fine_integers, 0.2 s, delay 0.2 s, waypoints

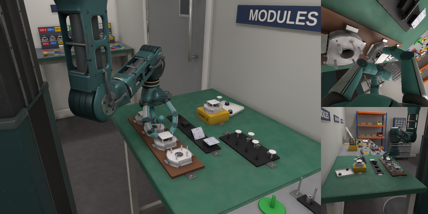R 241 112 39, 13 -56 -81, 22 -79 58, 46, tips 0 30 105, 28 16 153, -29 17 153. Base. Camera 133 -533 429, 15 90 -42, 98 -17 -2
24131,11172,3939,25029,3294,824,4648,0,2962,10474,2770,1599,15317,-2860,1651,15336,0,0,0

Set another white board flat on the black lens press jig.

24119,11221,3982,25115,3307,812,5141,0,2916,10634,3123,1788,15223,-3187,1825,15319,44,0,1
